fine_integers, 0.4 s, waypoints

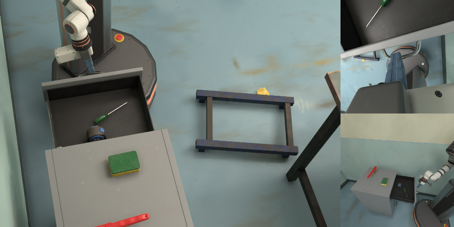R 183 -259 99, 35 -4 -93, -54 -82 -17, 0. Camera 1008 -1023 1834, -25 42 -87, 75 65 10
18302,-25877,9853,-28849,9120,-5468,0

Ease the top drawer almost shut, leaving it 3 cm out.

18499,-26036,8950,-28801,9137,-5408,3
